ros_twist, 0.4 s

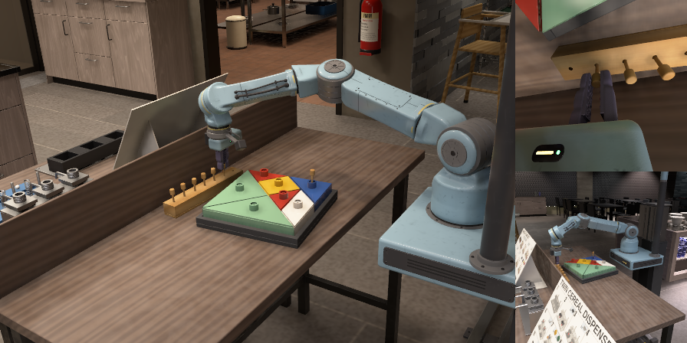R 708 118 873, 0 0 -100, 1 100 0, 11. Base. Camera -274 1289 1530, 54 -74 -41, -82 -57 -4

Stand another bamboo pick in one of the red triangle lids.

twist: {linear: {x: -0.001, y: 0.001, z: 0.056}, angular: {x: 0.00, y: 0.00, z: 0.00}}
gripper: {position: 0.001}
cmd_vel: {linear: {x: 0.000, y: 0.000}, angular: {z: 0.000}}
